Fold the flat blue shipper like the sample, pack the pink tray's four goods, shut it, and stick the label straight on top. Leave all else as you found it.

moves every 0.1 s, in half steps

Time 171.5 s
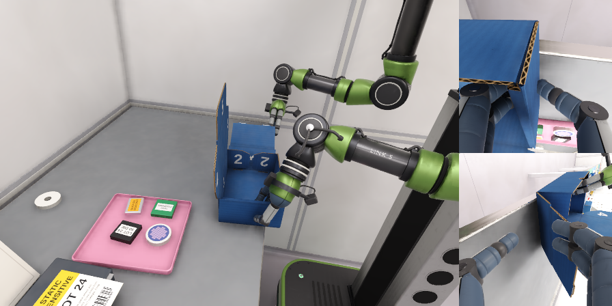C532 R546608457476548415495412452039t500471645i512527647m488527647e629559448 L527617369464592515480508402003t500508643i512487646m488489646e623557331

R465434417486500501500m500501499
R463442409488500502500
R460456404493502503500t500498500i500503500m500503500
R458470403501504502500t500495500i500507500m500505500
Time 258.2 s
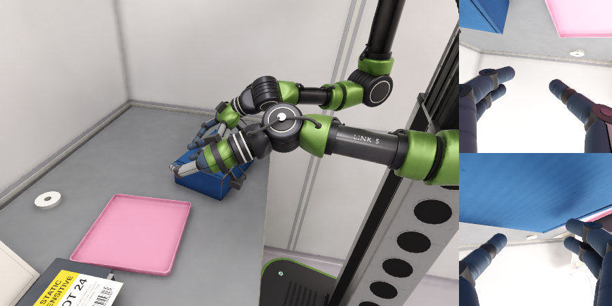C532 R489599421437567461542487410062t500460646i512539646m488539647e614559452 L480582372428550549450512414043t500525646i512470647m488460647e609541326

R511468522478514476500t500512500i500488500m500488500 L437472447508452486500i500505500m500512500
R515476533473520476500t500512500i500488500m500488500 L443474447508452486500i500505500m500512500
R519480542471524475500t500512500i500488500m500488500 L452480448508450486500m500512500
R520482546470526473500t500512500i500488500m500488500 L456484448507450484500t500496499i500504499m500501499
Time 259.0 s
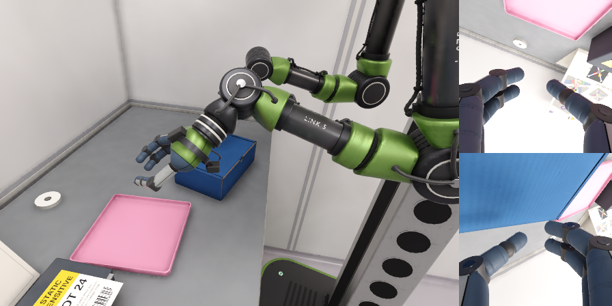C532 R494592433446571454508450414017t500483644i512518645m488517646e611560449 L465577354421560512504524403029t500522645i512478647m488475647e590553337

R520484546470528473500t500505499i500496500m500496500 L477500447510454481500
R520482546470528473500t500507498i500495499m500494499 L481502445512456482500
R520482546469528471500t500499500i500501500m500500501 L485506444515460483500
R523484547469528471500t500502500i500499500m500498500 L488510442520462486500
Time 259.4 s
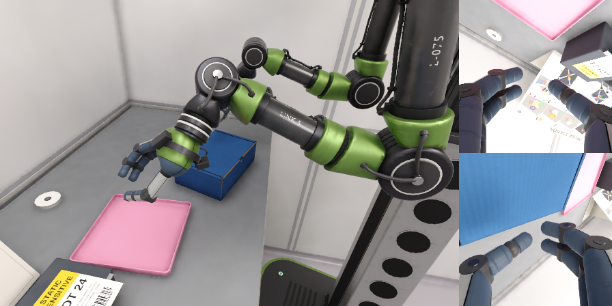C532 R497590440449571451489438422009t500488643i512515645m488513646e607560449 L462578346426567499527529408029t500524645i512477647m488477647e580557343

R523484547469528471500t500496502i500503501m500502501 L491514443525466488500
R521486543471526475500t500501500i500499500m500498499 L495518442530468488500
R515490528480518482500t500497501i500499501m500501500 L500522440535472491500
R508494516t500498501 L504524438540474493500
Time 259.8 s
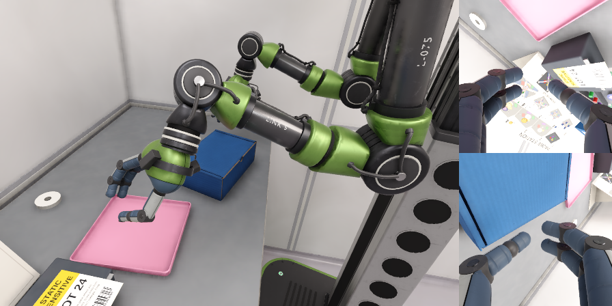C532 R500588447452570447468429437012t500485645i512515646m488514646e603560449 L461582335431572498547542422029t500524645i512477647m488477647e574558348

R504496505 L508528439543476496500
L510530438545478500500
L516534436546478502500
L520538434545478504500
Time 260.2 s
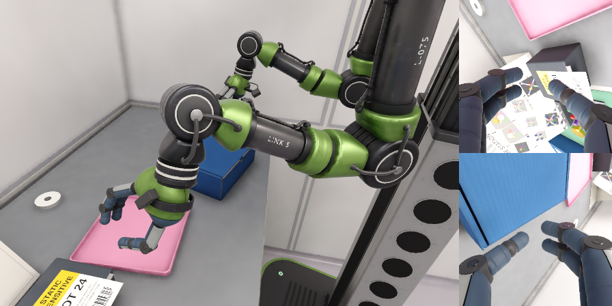C532 R500588447452570447467429437014t500484646i512515647m488514646e602560449 L463587326431572507556559442030t500524645i512477647m488477647e572558352

L525542432543476507500
L531546430542474509500
L536552426540472510500
L541554424539472513500
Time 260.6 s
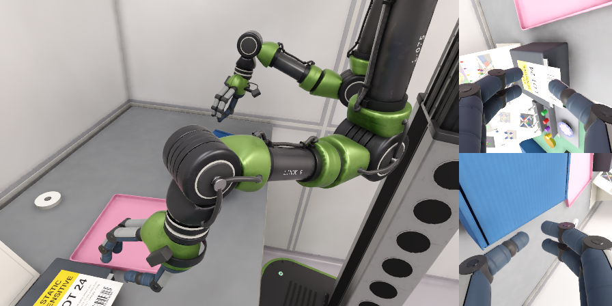C532 R500588447452570447467429437014t500484646i512515647m488514646e602560449 L467595314426566514559573466030t500524645i512477647m488477647e570558357

L543556423538470515500
L541554430536472514500
L530538450525480510500
L517520472
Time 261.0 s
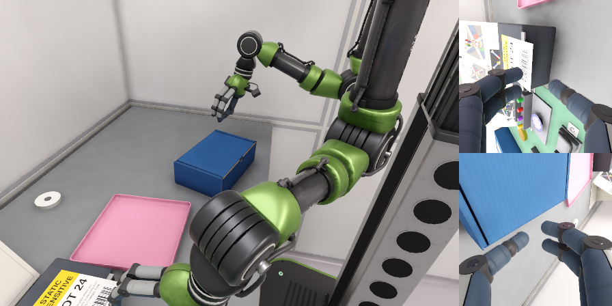C532 R500588447452570447467429437014t500484646i512515647m488514646e602560449 L473603304420558515557582488030t500524645i512477647m488477647e567559360

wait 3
L503498501
hold
R504498499
R506498498
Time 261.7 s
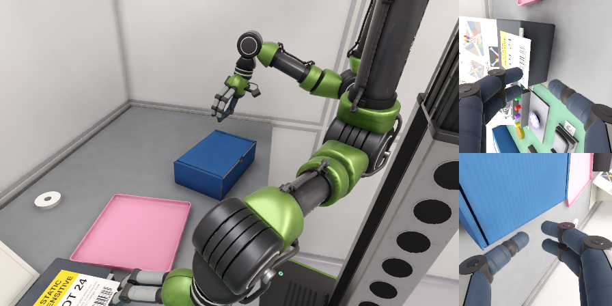C532 R500588447452570447467429437014t500484646i512515647m488514646e602560449 L473603303420558515557582490030t500524645i512477647m488477647e567559360

hold
L504498500
hold
hold
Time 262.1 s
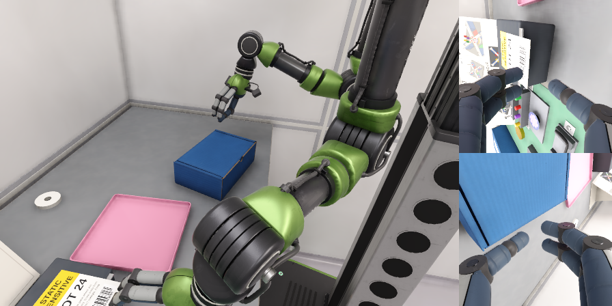C532 R500587447452570447467429437014t500484646i512515647m488514646e602560449 L473603303420558515557582490030t500524645i512477647m488477647e567559360

hold
L480506510t500499500i500501500m500501500
L462514517t500496499i500504499m500504499
L450516520t500497500i500504500m500504500
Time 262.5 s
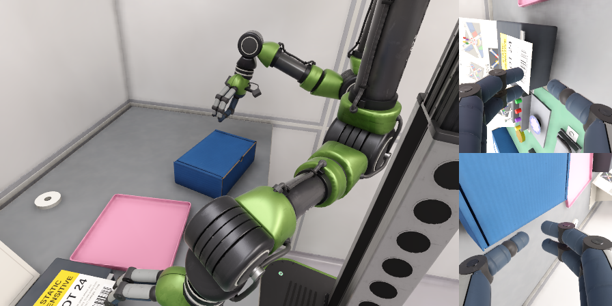C532 R501587447452570447467429437014t500484646i512515647m488514646e602560449 L469604305420558515557582490025t500522645i512479646m488479646e567559359

L451512517t500497499i500503499m500503499
L456508513t500499500i500501500m500501500
L461502509t500497499i500502499m500503499
L474500506t500501501i500499501m500499501
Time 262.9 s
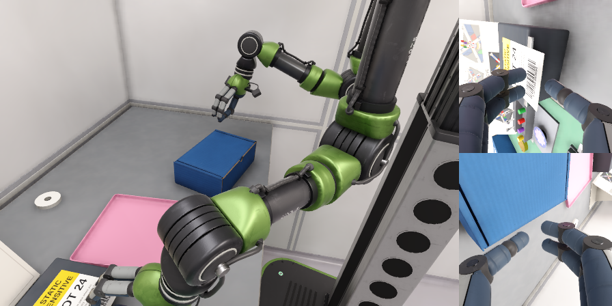C532 R500587447452570447467429437014t500484646i512515647m488514646e602560449 L462606307420558515557582490020t500519645i512481646m488482646e564559355

Lt500498500i500502500m500502500
Lt500501501i500500501m500499501
Lt500497500i500503500m500504500
Lt500496500i500504500m500505500
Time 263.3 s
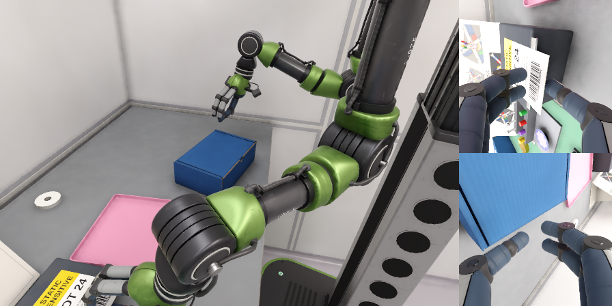C532 R500587447452570447467429437014t500484646i512515647m488514646e603560449 L461606307420558515557582490018t500518645i512483647m488483647e564559354

Lt500495500i500505500m500505500
Lt500496500i500505500m500505500
Lt500496500i500505500m500505500
Lt500496500i500505500m500505500
